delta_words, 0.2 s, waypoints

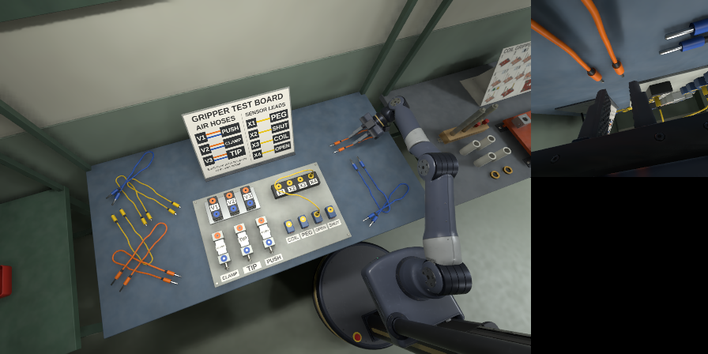R 436 1026 622, -69 63 -35, 45 0 -89, 25. Base. Camera 1086, 3 92 39, 100 -3 0

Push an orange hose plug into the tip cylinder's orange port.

R left 6 down 6 near 3 tipaway 0 B500500500
